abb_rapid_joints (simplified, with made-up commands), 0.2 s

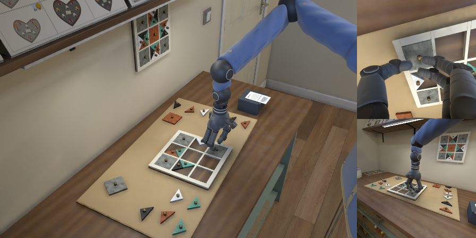R joints 102 57 -123 119 -66 -5 86, 619 -362 51, 1 2 -100, 46 89 2, 15, tips 0 -21 159, 15 20 161, -15 13 157. Torso joints 776. Base. Camera 444 765 1004, 24 -77 -58, -96 -29 -1
MoveAbsJ [102.1,57.3,-122.8,119.2,-66.2,-5.2,86.4], v10, fine, tool0;
g_MoveTo 14.6;
Set_thumb [0.0,-20.7,158.7];
Set_index [15.2,19.7,160.8];
Set_middle [-15.2,13.1,157.4];
Set_torso [776.3];
Set_base [0.0,0.0,0.0];

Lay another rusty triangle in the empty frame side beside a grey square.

MoveAbsJ [102.9,61.6,-123.0,119.3,-67.6,-4.8,83.5], v200, fine, tool0;
g_MoveTo 20.1;
Set_thumb [0.0,-22.3,158.6];
Set_index [15.2,21.6,160.5];
Set_middle [-15.2,20.0,159.7];
